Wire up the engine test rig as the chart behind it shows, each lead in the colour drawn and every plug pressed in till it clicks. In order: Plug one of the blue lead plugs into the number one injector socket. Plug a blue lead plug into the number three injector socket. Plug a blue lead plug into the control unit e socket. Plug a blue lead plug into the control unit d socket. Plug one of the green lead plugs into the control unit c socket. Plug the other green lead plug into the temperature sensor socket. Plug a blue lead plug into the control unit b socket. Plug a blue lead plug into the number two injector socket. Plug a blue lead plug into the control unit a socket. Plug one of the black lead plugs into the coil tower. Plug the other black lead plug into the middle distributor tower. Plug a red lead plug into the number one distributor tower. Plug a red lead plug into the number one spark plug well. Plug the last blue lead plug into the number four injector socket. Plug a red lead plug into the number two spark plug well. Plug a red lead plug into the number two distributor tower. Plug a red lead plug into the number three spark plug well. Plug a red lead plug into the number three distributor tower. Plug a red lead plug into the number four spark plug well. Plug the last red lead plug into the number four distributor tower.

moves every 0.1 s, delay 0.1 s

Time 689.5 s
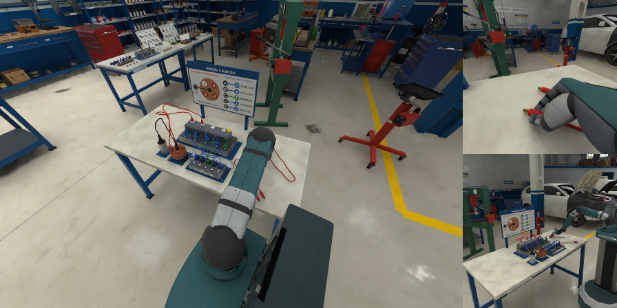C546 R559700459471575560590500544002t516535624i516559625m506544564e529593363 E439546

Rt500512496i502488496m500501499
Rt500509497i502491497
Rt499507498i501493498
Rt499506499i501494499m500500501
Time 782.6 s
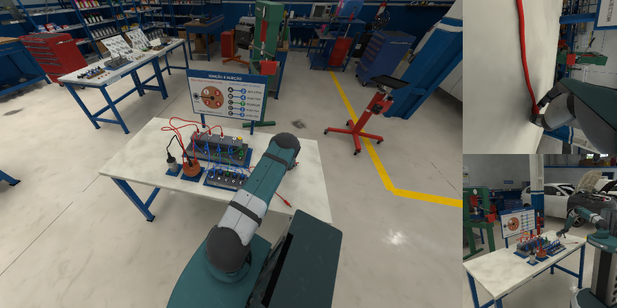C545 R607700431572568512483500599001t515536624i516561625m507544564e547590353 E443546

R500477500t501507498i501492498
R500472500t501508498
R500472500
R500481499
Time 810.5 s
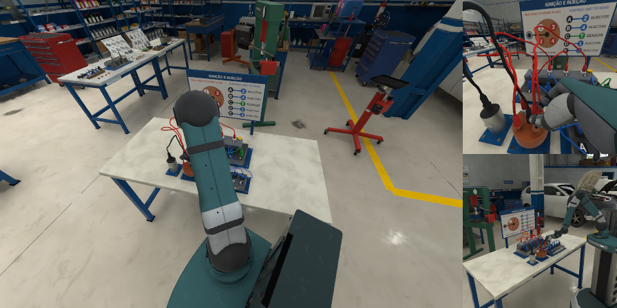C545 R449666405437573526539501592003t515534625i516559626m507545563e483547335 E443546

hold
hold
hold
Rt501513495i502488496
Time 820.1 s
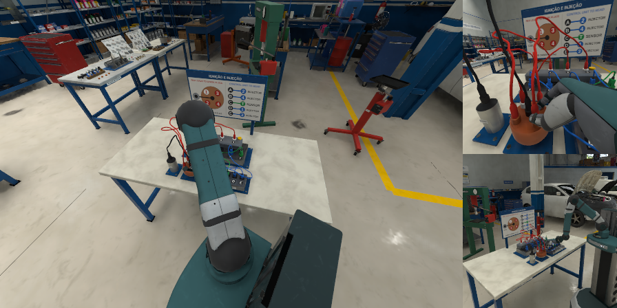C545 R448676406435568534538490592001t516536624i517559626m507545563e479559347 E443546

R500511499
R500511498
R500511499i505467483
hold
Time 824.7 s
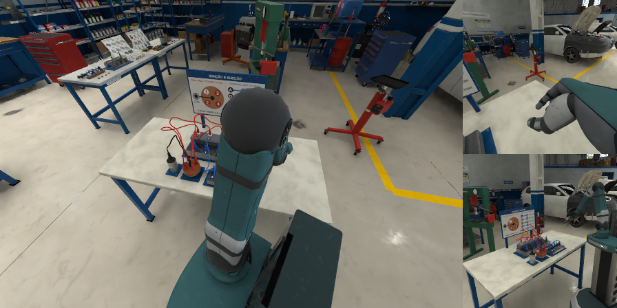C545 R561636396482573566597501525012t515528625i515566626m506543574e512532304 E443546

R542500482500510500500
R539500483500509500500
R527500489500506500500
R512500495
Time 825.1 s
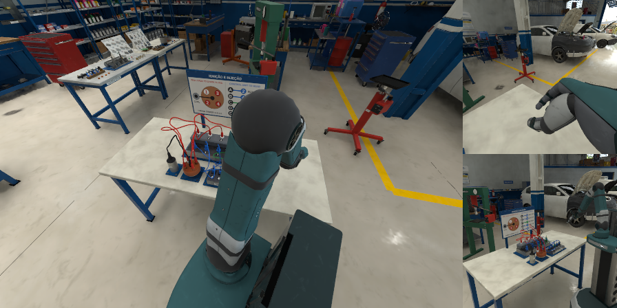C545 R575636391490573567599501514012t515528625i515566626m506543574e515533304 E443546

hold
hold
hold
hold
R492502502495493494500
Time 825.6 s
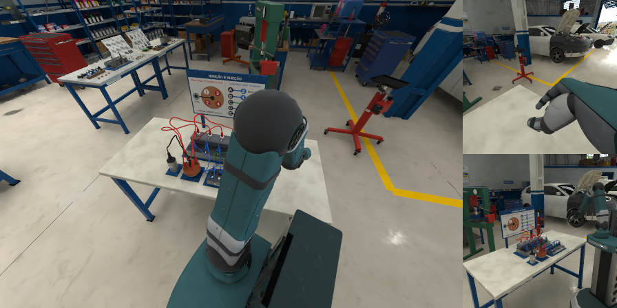C545 R576636390491573567599501513012t515528625i515566626m506543574e516533304 E443546

R484504504491486488500
R479505506489482485500
R479504506489482485500
R479505507489482485500
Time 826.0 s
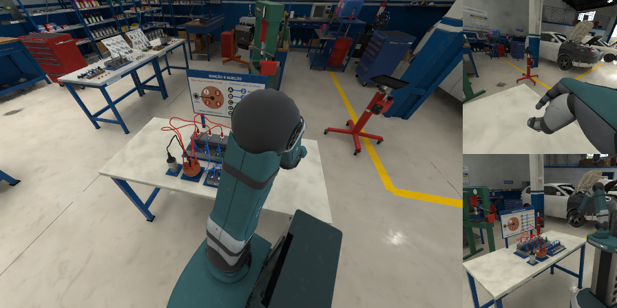C545 R571637391491581558595490529012t515528625i515566626m506543574e515533304 E443546

R479505507489482485500
R479505507490482485500
R479505506490482485500
R478506506491481485500
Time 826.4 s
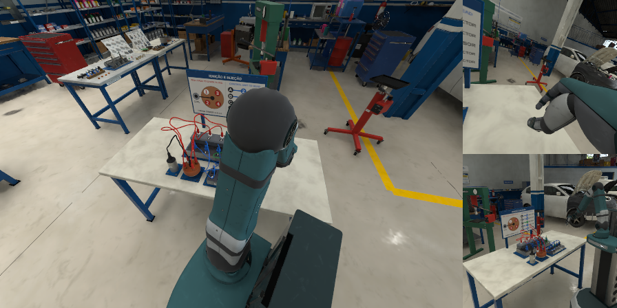C545 R563640393497591542578476558012t515528625i515566626m506543574e513532305 E443546

R478506507491481485500
R478506507491481485500
R478505506492481484500
R478505505492481484500
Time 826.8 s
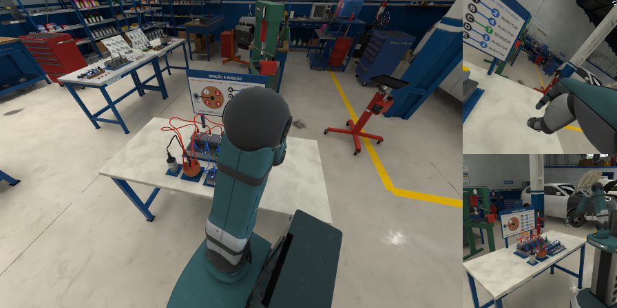C545 R555643395509595530553470579012t515528625i515566626m506543574e511533306 E443546

R479506505492482484500
R478507505493481484500
R478507506493481484500
R478507505493481484500
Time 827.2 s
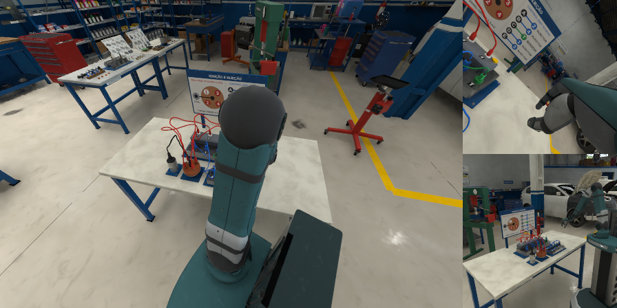C545 R547645396524594524523471593012t515528625i515566626m506543574e510533308 E443546

R478506505494482484500
R478507504494481484500
R478507504494481484500
R479507504495481484500
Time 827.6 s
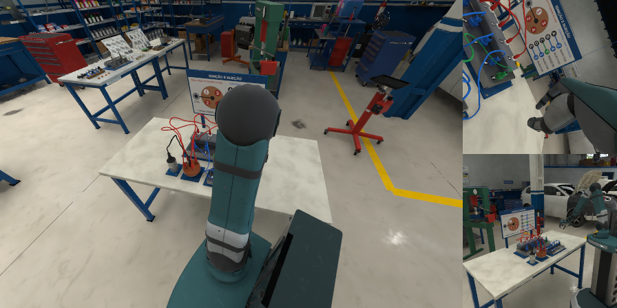C545 R540648398540589524491478597012t515528625i515566626m506543574e508533310 E443546

R479507504496481483500
R479507503496481483500
R480507503496483484500
R486504502498489490500
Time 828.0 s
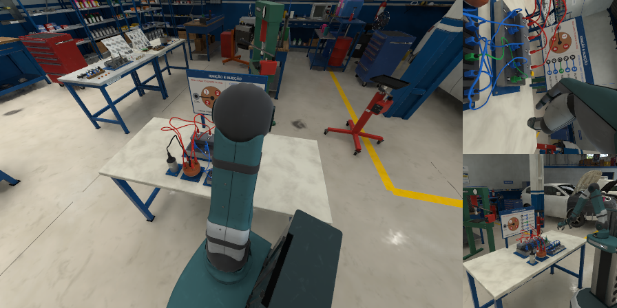C545 R533650400552580530465488593012t515528625i515566626m506543574e507534313 E443546

hold
hold
hold
hold
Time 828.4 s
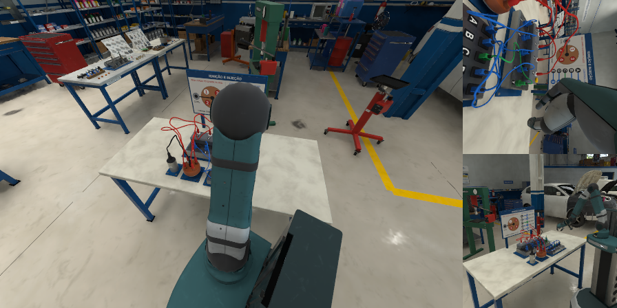C545 R530651400556576533455494589012t515528625i515566626m506543574e507534314 E443546

hold
hold
hold
hold
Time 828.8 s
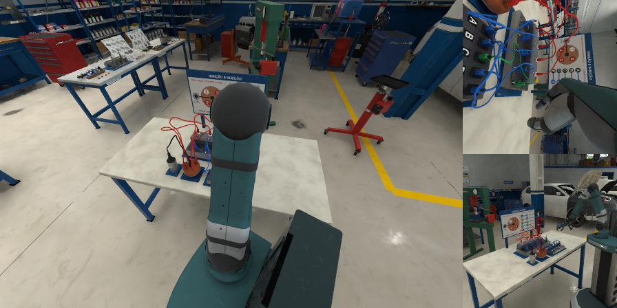C545 R530651400555576533455493589012t515528625i515566626m506543574e507534314 E443546

hold
hold
hold
hold
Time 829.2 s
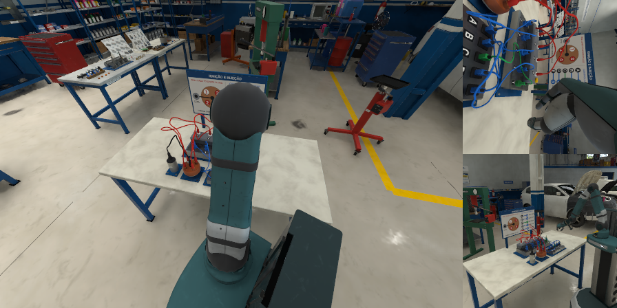C545 R530651400555576533455493589012t515528625i515566626m506543574e507534314 E443546

done
